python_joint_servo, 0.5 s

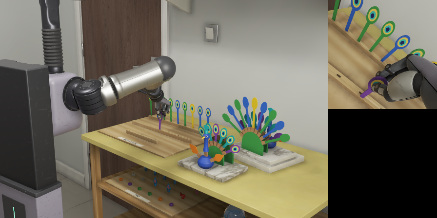R joints 111 31 54 95 -114 -46 94, 594 -51 89, 3 20 -98, 98 -18 -1, 0, tips 13 35 104, 20 44 105, 5 44 105, -9 34 53. Torso joints 731. Base. Camera -918 -1206 660, 77 58 -27, 60 -80 -1
arm.servo_j([1.938, 0.535, 0.936, 1.654, -1.985, -0.796, 1.633])
arm.gripper.move(0.000)
arm.move_thumb(0.013, 0.035, 0.104)
arm.move_index(0.020, 0.044, 0.105)
arm.move_middle(0.005, 0.044, 0.105)
arm.move_ring(-0.009, 0.034, 0.053)
torso.move(0.731)
base.move(0.000, 0.000, 0.000)

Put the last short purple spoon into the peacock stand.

arm.servo_j([2.128, 0.670, 0.803, 1.902, -2.028, -1.015, 1.506])
arm.move_thumb(0.019, 0.070, 0.080)
arm.move_index(0.015, 0.025, 0.094)
arm.move_middle(0.003, 0.027, 0.093)
arm.move_ring(-0.009, 0.035, 0.050)
